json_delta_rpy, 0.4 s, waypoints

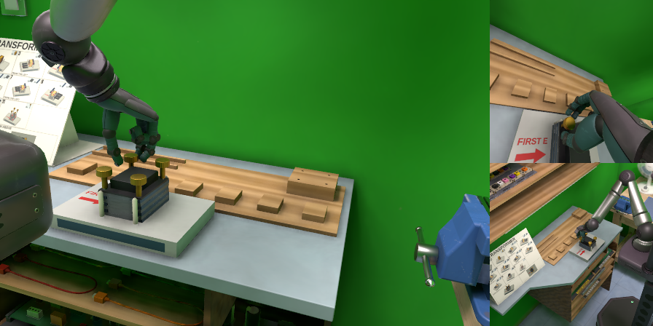R 486 68 108, -1 0 -100, 92 -39 0, 31, tips 15 24 124, 24 69 126, 6 70 126, -10 40 66, -21 39 59. Base. Camera -103 -341 361, 89 29 -34, 33 -94 6

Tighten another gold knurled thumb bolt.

{"arm": {"position": {"x": -0.7, "y": -2.5, "z": 0.2}, "rotation": {"roll": 0.1, "pitch": -0.3, "yaw": 57.6}, "thumb": {"thumb_x": 0.2, "thumb_y": -0.4, "thumb_z": 0.0}, "index": {"index_x": 0.0, "index_y": -0.1, "index_z": 0.0}, "middle": {"middle_x": 0.0, "middle_y": -0.1, "middle_z": 0.0}, "ring": {"ring_x": -0.1, "ring_y": 0.2, "ring_z": -0.6}, "little": {"little_x": 0.2, "little_y": 0.1, "little_z": 0.1}}, "base": {"forward": 0.1, "left": 0.0, "turn_left": 0.0}}
